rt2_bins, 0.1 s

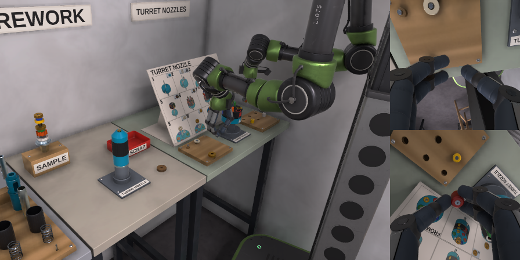R 351 -246 133, 0 -1 -100, -54 84 -1, 8, tips 0 -12 145, 12 12 147, -12 13 147. L 348 35 92, 0 0 -100, -48 -88 0, 15, tips 0 16 145, 12 -16 146, -12 -16 147. Base. Camera -11 961 602, 39 -80 -46, -88 -47 6

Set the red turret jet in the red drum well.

0 126 143 135 128 128 128 255 128 128 128 128 128 128 128 128 128 128 128 128 128 128 128 224 128 128 128 128 128 128 128 128 128 128 128 128
